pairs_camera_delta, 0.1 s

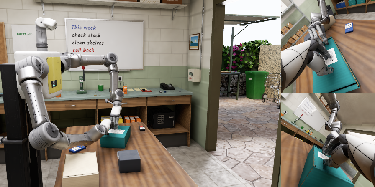R -217 249 1558, 16 56 81, 16 -83 54, 23, tips 15 29 135, 25 68 135, 7 68 135, -11 69 131. L -192 235 1660, -1 98 20, 4 -20 98, 36, tips 14 -26 134, 25 -75 135, 8 -80 138, -12 -76 131. Base. Camera 619, 0 -98 -17

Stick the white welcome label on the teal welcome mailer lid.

R: position x=-7 y=-33 z=-28 rotation rx=-0.1 ry=+0.0 rz=-0.2 grip=+34 thumb thumb_x=-4 thumb_y=-27 thumb_z=-1 index index_x=+0 index_y=+11 index_z=+0 middle middle_x=+0 middle_y=+11 middle_z=+0 ring ring_x=+0 ring_y=+10 ring_z=+0 | L: position x=+0 y=-41 z=+17 rotation rx=+0.3 ry=+0.0 rz=+0.3 grip=+15 thumb thumb_x=-1 thumb_y=+8 thumb_z=+0 index index_x=+0 index_y=-7 index_z=+0 middle middle_x=-1 middle_y=-8 middle_z=-2 ring ring_x=+0 ring_y=-8 ring_z=+0 | base forward=+0 left=+0 turn_left=+0.0
